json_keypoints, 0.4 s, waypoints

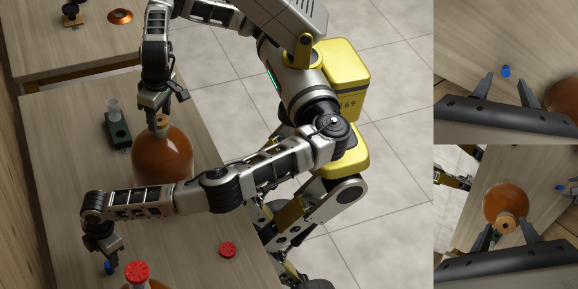R 413 14 1007, 0 0 -100, 66 75 0, 57. L 605 229 780, 0 0 -100, -44 90 0, 54. Base. Camera 568 1033 2079, -19 -63 -75, -96 27 2
{"right": {"points": [412.9, 13.8, 1127.1, 387.1, -15.2, 1007.1, 438.2, 42.7, 1007.0]}, "left": {"points": [604.2, 229.7, 900.1, 588.4, 262.7, 780.0, 620.8, 196.2, 780.3]}, "base": [0.0, 0.0, 0.000]}

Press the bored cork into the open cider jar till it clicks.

{"right": {"points": [412.8, 14.2, 1140.1, 386.8, -15.0, 1020.3, 438.0, 42.9, 1020.0]}, "left": {"points": [604.2, 229.7, 900.2, 588.4, 262.8, 780.0, 620.8, 196.2, 780.3]}, "base": [-0.1, 0.0, 0.000]}
